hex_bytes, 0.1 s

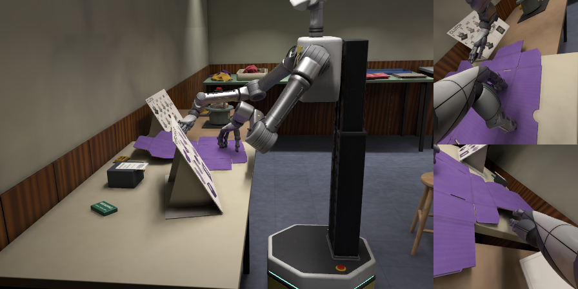R -191 606 2229, -15 97 -21, -54 -26 -80, 39, tips 30 105 101, 28 153 107, 6 167 108, -19 157 105. L 55 587 1993, -1 100 0, 66 1 -75, 79, tips 11 -4 134, 25 -98 135, 7 -99 135, -11 -99 131. Base. Camera 1385, -1 28 96, 100 3 0

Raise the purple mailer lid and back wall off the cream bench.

80980B7C47EA7FF7EE9B4800800800800800800800800800800800800800800800800800800335800800800800800800800800800800800800800800800
